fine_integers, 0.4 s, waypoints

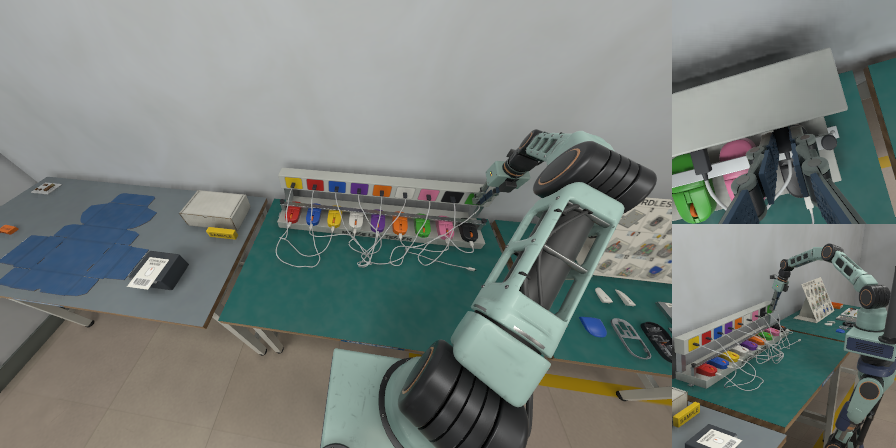R 695 -308 184, 28 1 -96, 0 -100 -1, 15. Base. Camera -2 146 770, 64 9 -76, 14 -99 0
69469,-30793,18361,-30994,75,-4453,1471,0,0,0

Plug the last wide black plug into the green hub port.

69256,-30720,18360,-31008,-54,-4331,2592,-24,4,-2
